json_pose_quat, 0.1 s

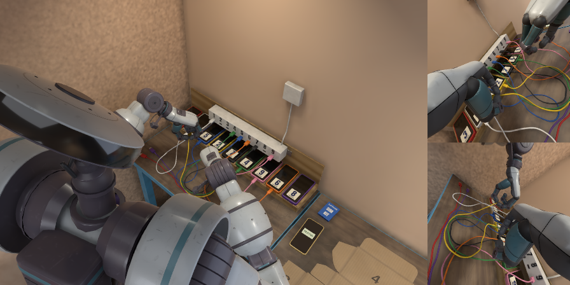R 571 1 125, 40 -4 -91, 66 70 26, 5, tips 24 40 133, 26 76 135, 9 54 93. L 672 164 122, 6 -5 -100, -56 83 -8, 0, tips 24 -47 132, 28 -66 135, 9 -55 87. Base. Camera -217 -361 1177, 62 29 -72, 41 -91 -1
{"right": {"position": [0.571, 0.001, 0.125], "rotation": [0.197, 0.379, 0.902, 0.060], "gripper": 0.005, "thumb": [0.024, 0.040, 0.133], "index": [0.026, 0.076, 0.135], "middle": [0.009, 0.054, 0.093]}, "left": {"position": [0.672, 0.164, 0.122], "rotation": [0.021, -0.292, 0.956, -0.035], "gripper": 0.000, "thumb": [0.024, -0.047, 0.132], "index": [0.028, -0.066, 0.135], "middle": [0.009, -0.055, 0.087]}, "base": [0.000, 0.000, 0.000]}

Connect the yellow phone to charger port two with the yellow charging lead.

{"right": {"position": [0.537, -0.043, 0.118], "rotation": [0.191, 0.455, 0.867, 0.071], "thumb": [0.025, 0.040, 0.133]}, "left": {"position": [0.686, 0.156, 0.124], "rotation": [0.030, -0.211, 0.977, -0.030], "thumb": [0.024, -0.049, 0.131], "index": [0.028, -0.063, 0.133]}}
